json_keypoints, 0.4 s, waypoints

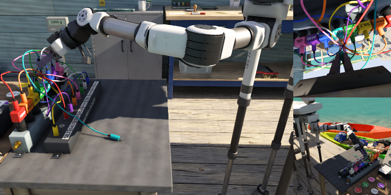R 958 -163 198, 75 -26 -61, 33 94 1, 13. Base. Camera 862 699 479, -26 -85 -46, -95 30 -1
{"arm": {"points": [867.7, -131.4, 271.0, 952.2, -178.0, 197.9, 963.0, -147.3, 198.1]}, "base": [0.0, 0.0, 0.000]}

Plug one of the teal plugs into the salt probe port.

{"arm": {"points": [870.2, -132.4, 251.8, 956.7, -173.4, 178.7, 963.4, -154.2, 178.7]}, "base": [0.1, 0.0, 0.000]}
